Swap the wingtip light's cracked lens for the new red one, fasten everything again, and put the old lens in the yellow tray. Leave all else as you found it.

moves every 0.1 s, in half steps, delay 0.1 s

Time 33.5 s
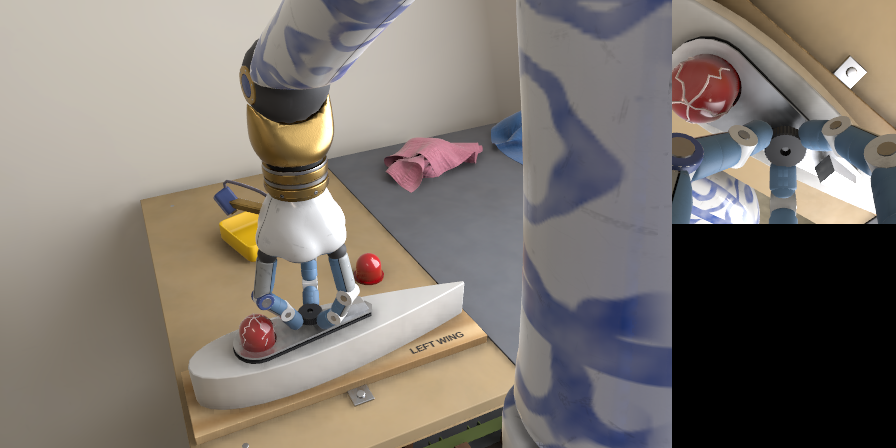C532 R489597360500600500573500568019t500483646i516510646m484508646e523494298

R500498500500378500500
R498498501500378500500
R498498501500378500500m518493490
R498498501500378500500
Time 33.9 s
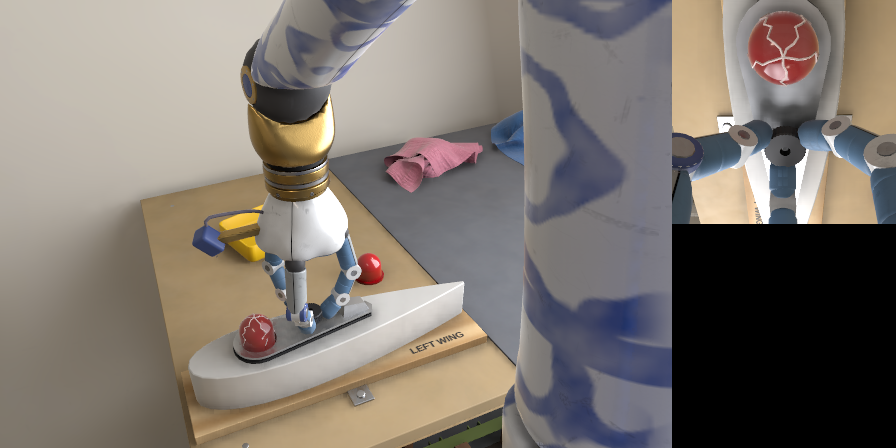C532 R489597360500600500494500600019t500483646i515510646m484508646e523494298

R498498501500378500500
R498498501500380500500
R498498501500378500500
R498500501500378500500
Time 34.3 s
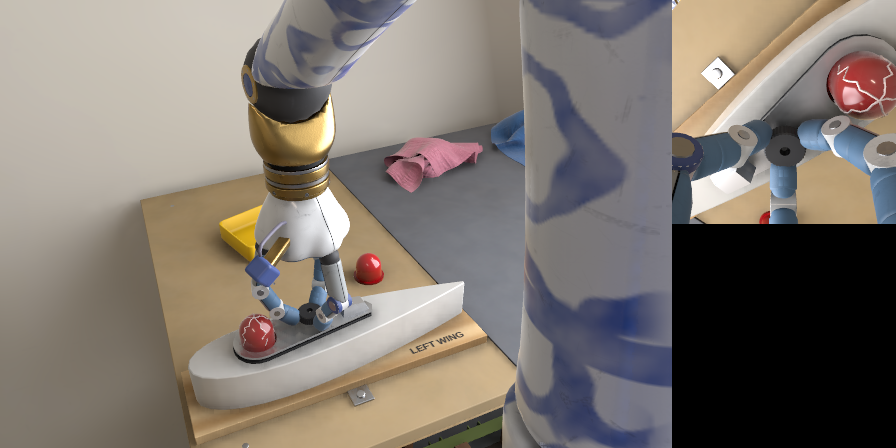C532 R489597360500600500420500560019t500483646i516509646m485509646e524494298

R498500501500378500500
R498500499500380500500
R499500498500380500500
R499498498500378500500
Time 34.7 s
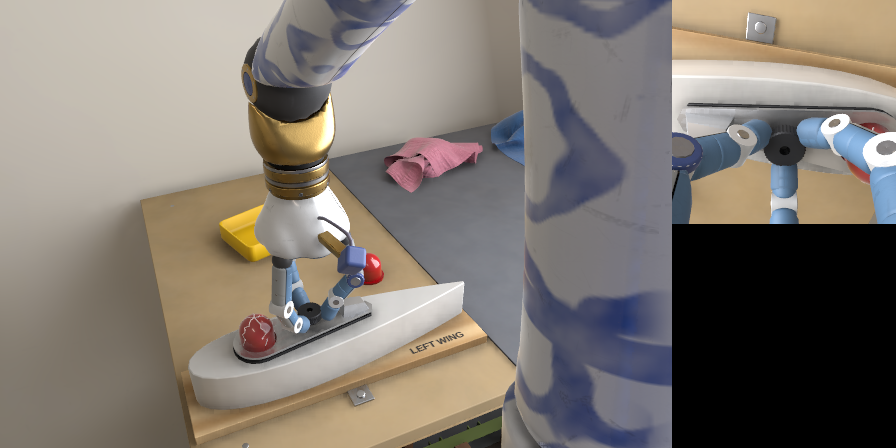C532 R489597360500600500403500477019t500482646i516508646m485509646e524494298

R499498498500378500500
R499500498502378499500
R500500500502378499500
R500498500500382500500m515492491
